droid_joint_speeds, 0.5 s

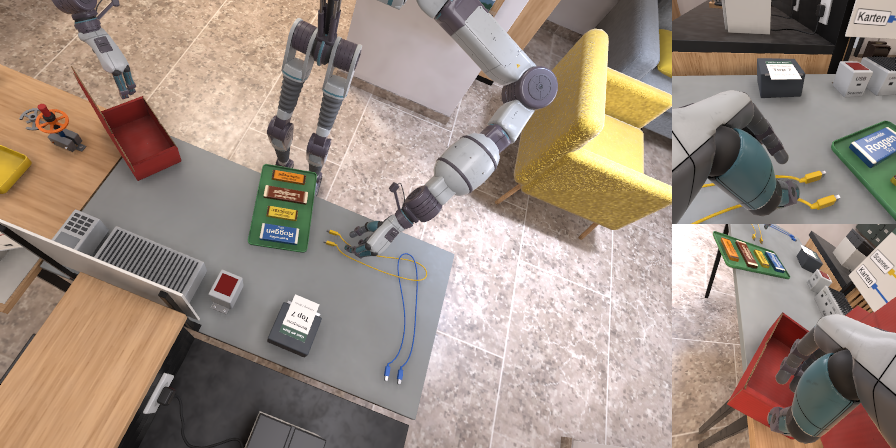R joints 49 94 -64 114 114 -36 -58, 465 -471 948, 4 -3 -100, 54 84 0, 31, tips 21 32 153, 30 84 154, 6 83 154. L joints 41 74 -59 101 92 -17 23, 607 375 865, 3 -59 -81, -100 -5 0, 14, tips 21 -34 153, 23 -82 155, 8 -55 93. Torso joints 546. Base. Camera 1127 294 1992, -44 1 -90, -35 92 18

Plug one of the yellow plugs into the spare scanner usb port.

[-0.01, -0.01, -0.01, 0.00, -0.01, 0.00, 0.00, 0.74, 0.000, 0.000, 0.000, 0.000, 0.000, 0.000, 0.000, 0.000, 0.000, -0.01, -0.17, -0.06, -0.01, -0.85, 0.04, 0.85, 0.88, 0.000, 0.000, 0.000, 0.000, 0.000, 0.000, 0.000, 0.000, 0.000, 0.003, 0.000, 0.000, 0.000]
